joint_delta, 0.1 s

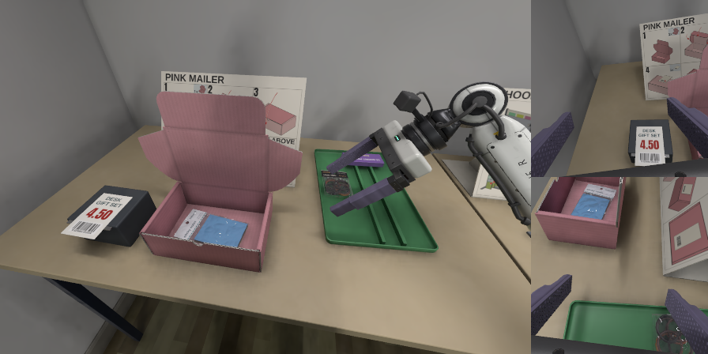R joints 53 42 -29 96 -88 93 -40, 507 -157 106, 10 65 -75, 99 -17 -1, 128. L joints -16 78 80 139 -92 95 34, 371 394 330, 87 5 -50, 1 -100 -7, 128. Torso joints 231. Base. Head 0 40. Camera 155 0 430, 77 0 -64, 0 -100 0

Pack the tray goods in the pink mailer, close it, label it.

R550468478350487516390500 B500500500
